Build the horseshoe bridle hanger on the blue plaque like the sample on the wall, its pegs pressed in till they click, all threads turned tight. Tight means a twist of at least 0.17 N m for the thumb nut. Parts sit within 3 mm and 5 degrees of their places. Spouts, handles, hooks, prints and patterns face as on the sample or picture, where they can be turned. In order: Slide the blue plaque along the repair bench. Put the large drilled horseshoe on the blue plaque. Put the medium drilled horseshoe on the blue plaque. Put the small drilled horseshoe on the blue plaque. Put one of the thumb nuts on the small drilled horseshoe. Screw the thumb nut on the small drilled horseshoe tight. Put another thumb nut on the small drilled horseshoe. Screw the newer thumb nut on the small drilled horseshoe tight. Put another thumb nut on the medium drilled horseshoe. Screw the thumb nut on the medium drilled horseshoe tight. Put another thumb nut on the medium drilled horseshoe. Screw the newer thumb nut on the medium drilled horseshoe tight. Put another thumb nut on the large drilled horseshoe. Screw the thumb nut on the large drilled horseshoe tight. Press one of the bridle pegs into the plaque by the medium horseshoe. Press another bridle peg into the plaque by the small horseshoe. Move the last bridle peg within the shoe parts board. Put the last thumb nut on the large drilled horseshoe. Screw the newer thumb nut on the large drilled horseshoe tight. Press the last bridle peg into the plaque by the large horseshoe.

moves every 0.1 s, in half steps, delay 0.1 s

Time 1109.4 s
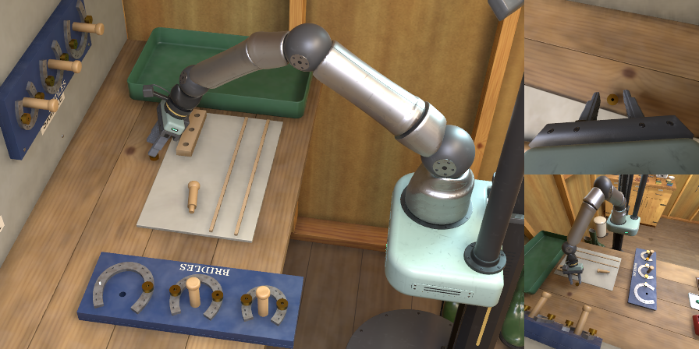C544 R428832624446584490483500598043e524732591

hold
R500502500
hold
hold
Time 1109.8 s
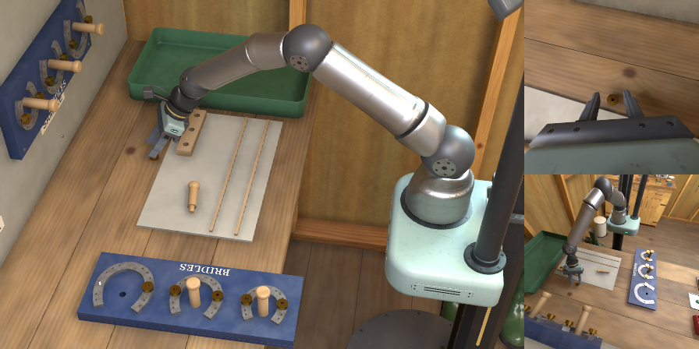C544 R428832624446584491483500599043e524732591

hold
R500500500500494500497
R500500500500486500500
R500506500500478500493
R502512499500474500500
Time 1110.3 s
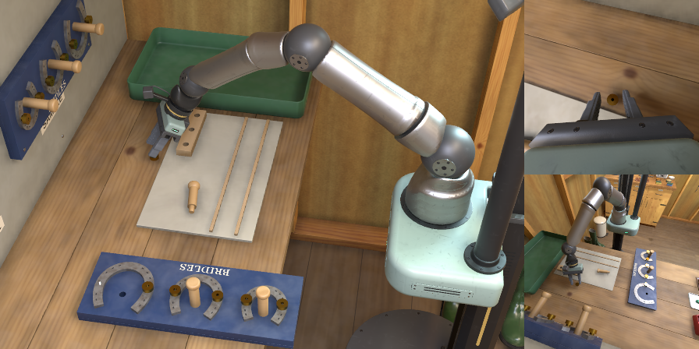C544 R428832624447584487475500597033e524734594

R502524499500482500500
R500530500
R499526498500498500500
R500516500
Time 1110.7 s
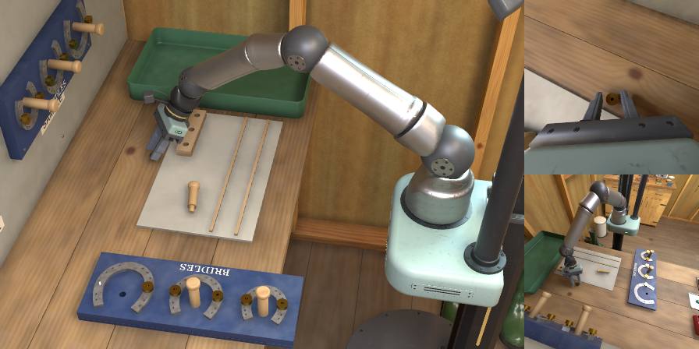C544 R429838624449584481465500594033e523738597

R500508500
hold
hold
R500500500500500500467
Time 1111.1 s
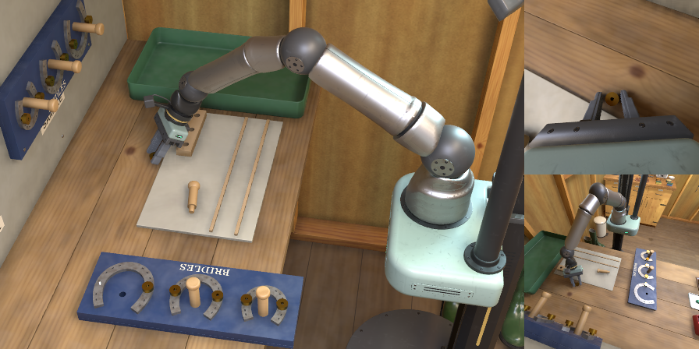C544 R429839624449584481465500594033e522738597

hold
hold
hold
hold
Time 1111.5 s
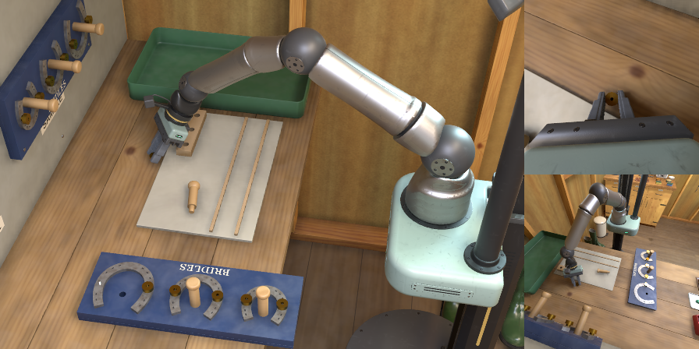C544 R429839624449584481465500594023e522738597

hold
R500486500
R500470500
R500448500
R500430500
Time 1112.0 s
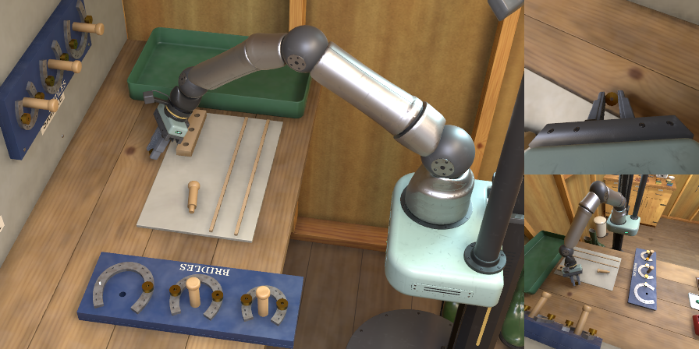C544 R429833624449584481465500594023e524735596

R500416500
R500414500
R501416502
R500424500
